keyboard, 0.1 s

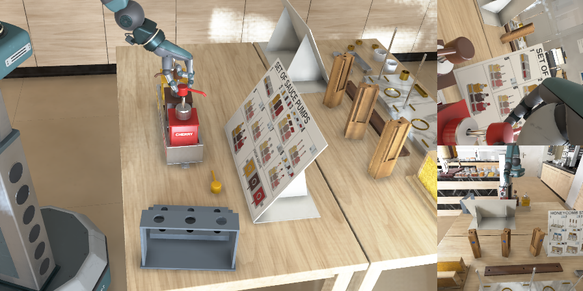R -56 681 1066, 19 90 -39, 91 -2 41, 12, tips 15 29 124, 16 66 125, 7 44 63. Base. Camera 1723, 4 64 77, 100 -7 0

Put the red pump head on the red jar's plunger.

> d1 f3 x12
